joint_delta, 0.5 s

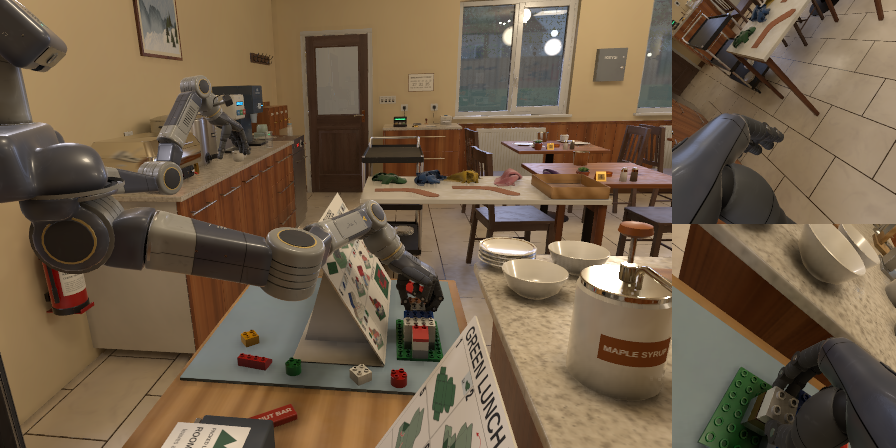R joints 24 76 -82 49 38 -74 74, 699 -279 74, 0 -1 -100, 71 -70 1, 26, tips 14 26 124, 23 67 125, 6 67 125, -11 43 56, -22 42 51. L joints 28 87 2 51 4 -101 -7, 619 471 357, 0 0 -100, -94 -34 0, 96, tips 15 12 123, 21 -106 124, 4 -106 125, -13 -107 122, -28 -104 102. Torso joints 548. Base. Camera 15 -914 548, 56 77 -29, 80 -60 -3

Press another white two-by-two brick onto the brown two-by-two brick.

R491485498478493519500485t503530489i498485495m499484494r500500500l501500501 L498502499491499505501500 B500500500
